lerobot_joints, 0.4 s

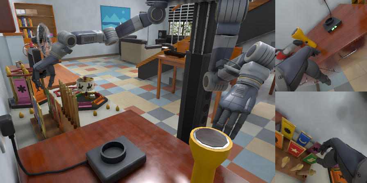R joints 38 67 -75 56 49 -49 20, 699 -287 919, 7 -1 -100, 100 0 7, 17, tips 15 31 125, 23 63 126, 7 63 126, -10 40 66, -21 40 59. L joints 28 1 22 117 27 -93 -43, 350 379 894, 0 0 -100, -100 0 0, 96, tips 15 12 123, 21 -106 124, 4 -106 125, -13 -107 122, -28 -104 102. Torso joints 620. Base. Camera 829 547 1181, -59 -72 -37, -78 63 1
{"right_j1.pos": 38.2, "right_j2.pos": 66.7, "right_j3.pos": -74.9, "right_j4.pos": 55.9, "right_j5.pos": 49.1, "right_j6.pos": -49.3, "right_j7.pos": 20.2, "right_grip.pos": 18, "right_thumb_x.pos": 15.1, "right_thumb_y.pos": 30.6, "right_thumb_z.pos": 124.6, "right_index_x.pos": 23.4, "right_index_y.pos": 62.6, "right_index_z.pos": 125.6, "right_middle_x.pos": 6.5, "right_middle_y.pos": 62.6, "right_middle_z.pos": 125.9, "right_ring_x.pos": -9.9, "right_ring_y.pos": 40.3, "right_ring_z.pos": 65.8, "right_little_x.pos": -21.4, "right_little_y.pos": 39.6, "right_little_z.pos": 59.2, "left_j1.pos": 28.3, "left_j2.pos": 1.4, "left_j3.pos": 22.0, "left_j4.pos": 117.3, "left_j5.pos": 27.1, "left_j6.pos": -92.7, "left_j7.pos": -42.7, "left_grip.pos": 100, "left_thumb_x.pos": 15.1, "left_thumb_y.pos": 12.0, "left_thumb_z.pos": 123.1, "left_index_x.pos": 21.1, "left_index_y.pos": -105.7, "left_index_z.pos": 124.2, "left_middle_x.pos": 4.0, "left_middle_y.pos": -106.2, "left_middle_z.pos": 125.3, "left_ring_x.pos": -12.5, "left_ring_y.pos": -106.9, "left_ring_z.pos": 121.5, "left_little_x.pos": -28.1, "left_little_y.pos": -104.4, "left_little_z.pos": 102.2, "t1.pos": 620.0, "forward.pos": 0.0, "left.pos": 0.0, "turn_left.pos": 0.0}

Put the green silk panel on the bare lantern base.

{"right_j1.pos": 37.8, "right_j2.pos": 64.5, "right_j3.pos": -75.2, "right_j4.pos": 54.3, "right_j5.pos": 47.8, "right_j6.pos": -46.7, "right_j7.pos": 19.7, "right_grip.pos": 0, "right_thumb_x.pos": 15.2, "right_thumb_y.pos": 40.0, "right_thumb_z.pos": 124.6, "right_index_x.pos": 23.4, "right_index_y.pos": 52.7, "right_index_z.pos": 125.6, "right_middle_x.pos": 6.5, "right_middle_y.pos": 52.0, "right_middle_z.pos": 125.9, "right_ring_x.pos": -9.9, "right_ring_y.pos": 40.3, "right_ring_z.pos": 65.8, "right_little_x.pos": -21.2, "right_little_y.pos": 39.6, "right_little_z.pos": 59.3, "left_j1.pos": 28.3, "left_j2.pos": 1.4, "left_j3.pos": 22.0, "left_j4.pos": 117.3, "left_j5.pos": 27.1, "left_j6.pos": -92.7, "left_j7.pos": -42.7, "left_grip.pos": 100, "left_thumb_x.pos": 15.1, "left_thumb_y.pos": 12.0, "left_thumb_z.pos": 123.1, "left_index_x.pos": 21.1, "left_index_y.pos": -105.7, "left_index_z.pos": 124.2, "left_middle_x.pos": 4.0, "left_middle_y.pos": -106.2, "left_middle_z.pos": 125.3, "left_ring_x.pos": -12.5, "left_ring_y.pos": -106.9, "left_ring_z.pos": 121.5, "left_little_x.pos": -28.1, "left_little_y.pos": -104.4, "left_little_z.pos": 102.2, "t1.pos": 620.0, "forward.pos": 0.0, "left.pos": -0.2, "turn_left.pos": 0.0}
